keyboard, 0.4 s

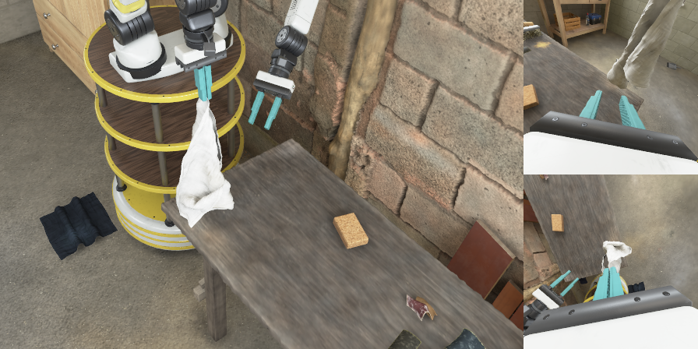R -110 891 1111, 4 100 -4, -82 1 -57, 2. L 32 1118 1271, -34 59 -74, -91 -2 40, 40. Camera 1379, 2 73 69, 100 -3 0

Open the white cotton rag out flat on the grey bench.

R> a13 r48 w9 k1 x2 L> a28 r15 w15 k3 e6
